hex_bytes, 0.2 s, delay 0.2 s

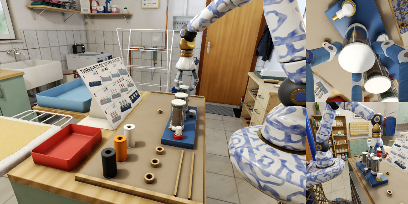R 156 256 833, 1 100 0, 26 0 -97, 51, tips 0 -34 146, 29 16 146, -29 16 146. Base. Camera 422, 1 37 93, 100 -2 0

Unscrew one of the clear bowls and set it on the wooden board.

8017FD7F9800800800BEB800800800800800800800800800800800800
